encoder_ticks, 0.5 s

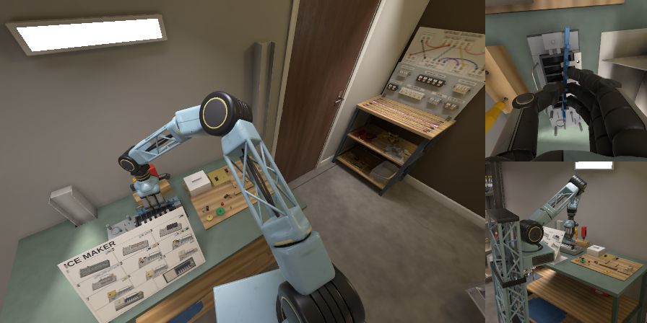R joints -12 56 43 87 -39 58 -125, 630 468 152, -8 -2 -100, -98 -18 9, 0, tips 0 -13 176, 30 10 178, 0 11 179, -30 11 177. Torso joints 632. Base. Camera 20 185 928, 71 -17 -69, -24 -97 0
1915,2687,2542,3032,1600,2713,629,0,0,-13,176,30,10,178,0,11,179,-30,11,177,632,0,0,2048

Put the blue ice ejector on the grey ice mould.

1873,2737,2544,2982,1566,2723,555,0,0,5,167,30,0,174,0,-2,174,-30,3,174,632,0,0,2048
